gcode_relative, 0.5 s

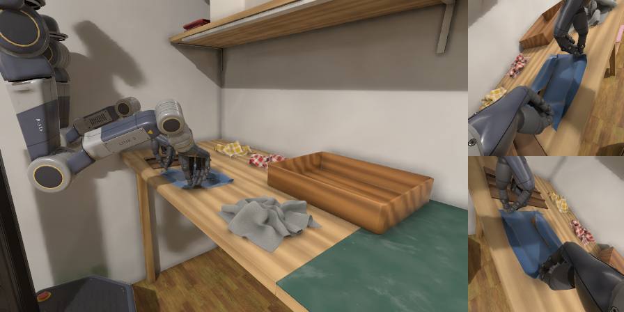R 441 -190 792, 0 0 -100, 74 67 0, 0, tips 15 42 124, 21 51 126, 4 49 125, -12 47 122, -28 49 109. L 401 5 793, 0 0 -100, -91 41 0, 0, tips 15 -43 124, 24 -53 126, 6 -52 125, -10 -41 61, -21 -40 55. Base. Camera 226 -893 1070, 44 86 -27, 89 -46 1

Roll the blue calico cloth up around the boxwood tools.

T2 G91 G1 X-1.6 Y2.1 Z-3.5 A0.0 B-0.4 C9.3 S37.0
T2 M100 (thumb) 0.1 13.7 0.0
T2 M100 (index) -0.8 -13.9 -0.7
T2 M100 (middle) 0.0 -13.4 -0.4
T2 M100 (ring) -0.9 -0.2 2.8
T2 M100 (little) -0.3 0.1 1.6
